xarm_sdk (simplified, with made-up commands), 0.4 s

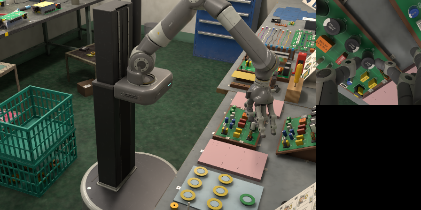R 622 -17 76, 1 -1 -100, 71 -70 2, 25, tips 0 -26 175, 30 95 176, 0 22 178, -30 107 171. Base. Camera 777 -1396 881, -36 79 -49, 90 43 3
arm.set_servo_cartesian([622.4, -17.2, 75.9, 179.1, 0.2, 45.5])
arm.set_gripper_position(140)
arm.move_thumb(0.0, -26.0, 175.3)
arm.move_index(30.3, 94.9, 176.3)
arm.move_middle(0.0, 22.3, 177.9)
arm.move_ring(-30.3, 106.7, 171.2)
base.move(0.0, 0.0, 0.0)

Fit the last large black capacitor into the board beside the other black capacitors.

arm.set_servo_cartesian([623.0, -17.4, 67.2, 179.1, 0.2, 45.6])
arm.set_gripper_position(55)
arm.move_thumb(0.0, -21.3, 174.2)
arm.move_index(30.3, 94.8, 176.4)
arm.move_middle(0.0, 13.4, 174.9)
arm.move_ring(-30.3, 107.9, 170.6)
